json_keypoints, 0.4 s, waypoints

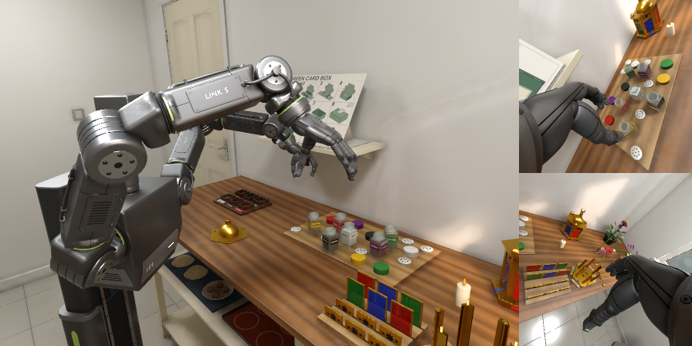R 567 -107 1299, 0 0 -100, 100 0 0, 81, tips 13 -10 103, 18 89 104, 3 90 105, -11 90 102, -24 88 86. L 469 431 1131, 0 0 -100, -95 -32 0, 51, tips 13 -8 105, 20 -71 106, 5 -72 105, -9 -34 55, -18 -33 50. Base. Camera 597 -741 1491, -23 93 -29, 97 22 -5
{"right": {"points": [567.6, -106.7, 1419.2, 517.1, -106.7, 1299.2, 617.7, -106.9, 1299.1], "thumb": [12.5, -10.3, 103.3], "index": [17.8, 89.0, 104.3], "middle": [3.3, 89.6, 105.3], "ring": [-10.6, 89.9, 102.2], "little": [-23.7, 87.8, 85.8]}, "left": {"points": [469.3, 431.3, 1250.7, 435.7, 419.4, 1130.8, 502.6, 442.0, 1130.6], "thumb": [12.9, -8.3, 104.9], "index": [19.6, -71.3, 105.6], "middle": [5.2, -71.8, 105.3], "ring": [-8.6, -33.9, 55.3], "little": [-17.7, -32.8, 49.7]}, "base": [0.0, 0.0, 0.000]}

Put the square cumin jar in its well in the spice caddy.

{"right": {"points": [567.7, -106.7, 1419.2, 517.2, -106.8, 1299.3, 617.8, -107.0, 1299.1]}, "left": {"points": [504.0, 490.5, 1099.4, 472.7, 470.3, 979.4, 534.3, 511.1, 979.3], "thumb": [12.9, -6.0, 104.8], "index": [19.8, -72.4, 105.5], "middle": [5.2, -73.0, 105.3], "ring": [-8.7, -34.3, 55.1], "little": [-17.7, -32.8, 48.9]}, "base": [0.0, -0.2, 0.000]}
